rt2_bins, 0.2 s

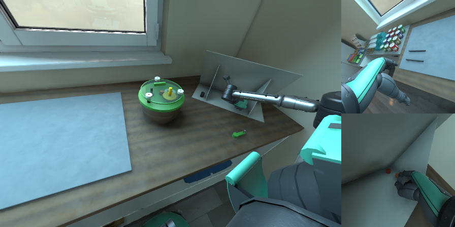R 390 -731 7, 29 -38 -88, -52 -83 19, 0, tips 33 78 95, 29 109 122, 5 40 64, -10 38 59, -22 38 54. L 389 428 212, 0 0 -100, -86 -51 0, 96, tips 15 12 123, 21 -106 124, 4 -106 125, -13 -107 122, -28 -104 102. Base. Head -35 35. Camera 161 -50 448, 54 -47 -70, -56 -82 12

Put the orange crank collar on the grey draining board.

0 129 132 128 128 128 128 255 128 128 128 128 129 128 128 128 128 128 128 128 128 128 128 128 128 128 128 128 128 0 128 128 128 128 128 128 128 128 128 128 128 128 128 128 128 128 128 128 128 128
